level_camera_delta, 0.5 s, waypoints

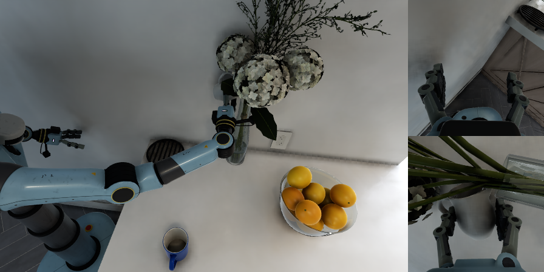R 106 456 676, 13 -22 97, 25 95 18, 70. L -572 804 732, 77 54 34, 52 -21 -83, 104. Camera 819, 2 72 70, 100 -3 0

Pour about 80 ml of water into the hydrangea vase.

R500495499503500508486 L500500500500500500500
